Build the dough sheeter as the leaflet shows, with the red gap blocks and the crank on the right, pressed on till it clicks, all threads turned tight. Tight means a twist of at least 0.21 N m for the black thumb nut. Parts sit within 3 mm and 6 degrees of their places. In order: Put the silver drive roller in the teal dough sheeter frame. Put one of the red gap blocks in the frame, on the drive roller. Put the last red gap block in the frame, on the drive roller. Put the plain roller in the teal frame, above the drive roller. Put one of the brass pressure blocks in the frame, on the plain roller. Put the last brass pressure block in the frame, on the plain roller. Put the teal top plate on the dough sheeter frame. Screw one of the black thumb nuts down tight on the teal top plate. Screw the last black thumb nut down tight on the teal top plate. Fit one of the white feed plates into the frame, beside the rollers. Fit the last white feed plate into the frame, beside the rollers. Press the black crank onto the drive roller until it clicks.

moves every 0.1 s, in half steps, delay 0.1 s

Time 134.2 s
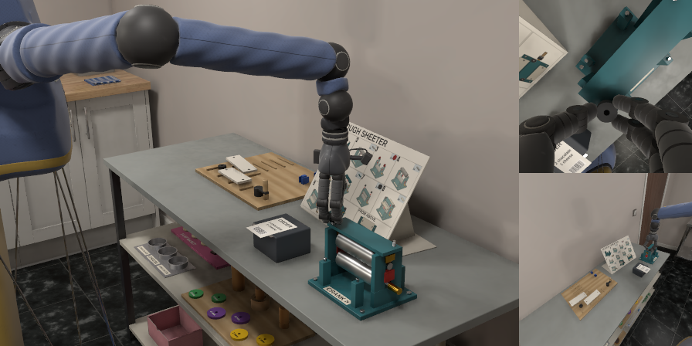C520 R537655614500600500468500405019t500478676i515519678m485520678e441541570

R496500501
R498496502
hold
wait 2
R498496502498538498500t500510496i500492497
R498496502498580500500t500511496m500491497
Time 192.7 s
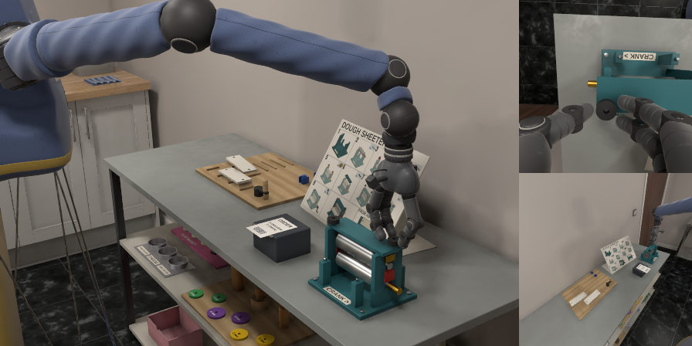C520 R567655582500600500435500576031t500472676i515526678m485526678e459537594

R498496502500406498500
R496496501500406498500
R496494501500404500500
R496494501500404500500
R497496504500406500500
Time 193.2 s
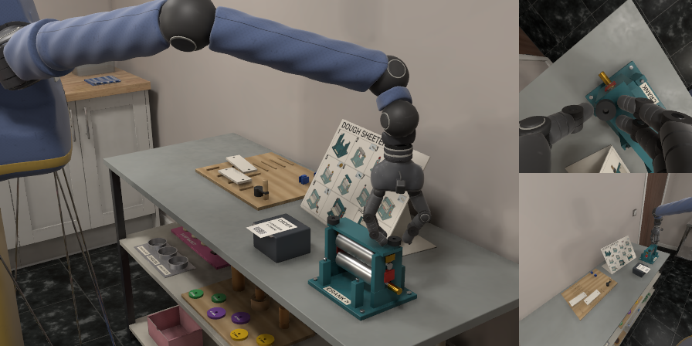C520 R567655582500600500400500498031t500472676i515526678m485526678e458537593

R498496502500406500500
R496496501500404500500
R496496501500404498500
R495496503500404498500
R496498501500406500500
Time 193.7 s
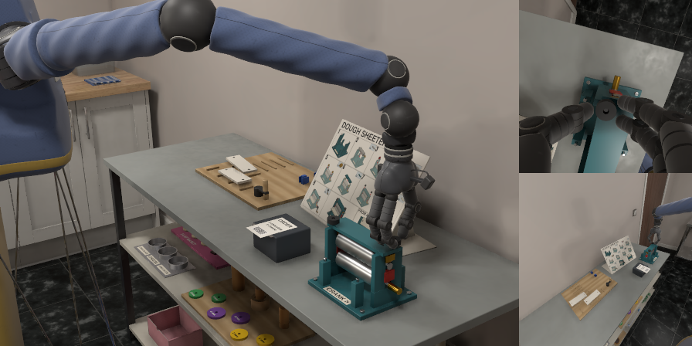C520 R567655582500600501438501421031t500472676i515526678m485526678e458537593

R496498501500406500500
R496498501500408500500t500501500m500498500
R495498503500436500500t500504500i500496500m500495500e512522512
R495498503500478500500e511530508
R496496501500502500500t500504500m500495500
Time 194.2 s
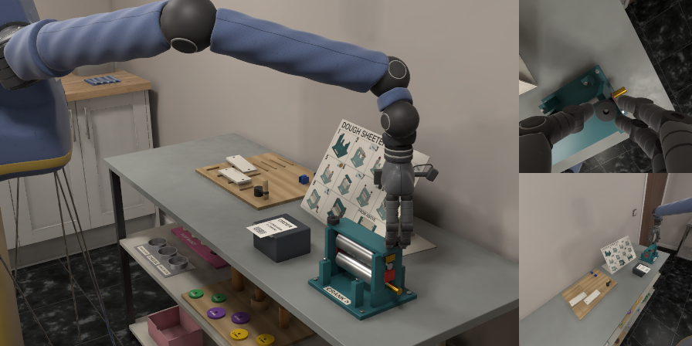C520 R567656583500600501496501400026t500475676i515523678m485522678e458539593

Rt500504500i500496500m500495500
R496496501t500499500i500496500m500495500
Rm500499500
Ri500496501
R496496501500532500500t500503499i500501500m500498499
R496496501500574500500t500508498i500498499m500494498
